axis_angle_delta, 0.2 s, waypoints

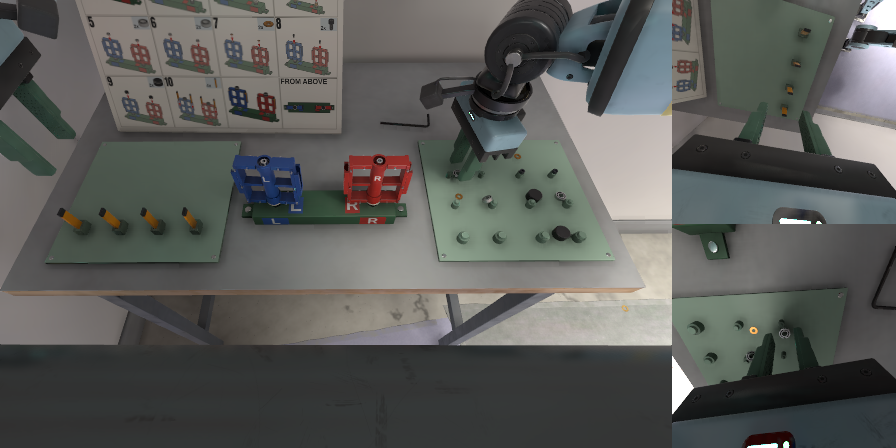R 539 -206 27, 0 0 -100, 98 18 0, 28. L 448 324 165, 0 1 -100, -100 0 0, 45. Base. Head 0 60. Camera 191 0 438, 50 0 -87, 0 -100 0

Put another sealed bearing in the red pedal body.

right position: 0.0 0.0 -0.6; rotation: 0.71 0.00 -0.71 0.7
head: 0.1 -0.1
